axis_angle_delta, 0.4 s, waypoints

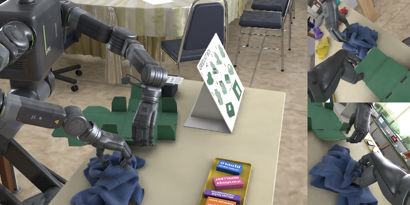R 370 -364 86, 6 3 -100, 86 50 7, 36, tips 15 22 124, 20 72 125, 4 72 125, -13 71 121, -28 74 109. L 438 -200 82, 4 18 -98, 27 95 18, 30, tips 15 -26 124, 21 -72 126, 4 -69 126, -13 -68 121, -28 -71 109. Base. Camera 625 -1453 869, -10 88 -46, 99 12 0

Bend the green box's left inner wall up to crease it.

right position: 0.1 0.1 0.0; rotation: -0.59 -0.81 -0.02 0.2; gripper: 3.4; thumb: 0.0 0.1 0.0; index: 0.0 0.0 0.0; middle: 0.0 -0.1 0.0; ring: 0.0 0.1 0.0; little: 0.0 0.0 0.0
left position: 0.1 -0.5 2.5; rotation: -0.18 -0.97 0.14 0.2; gripper: 2.9; thumb: 0.0 0.0 0.0; index: 0.0 0.0 0.0; middle: 0.0 0.0 0.0; ring: 0.0 0.0 0.0; little: 0.0 0.0 0.0
base: 0.0 0.0 0.0
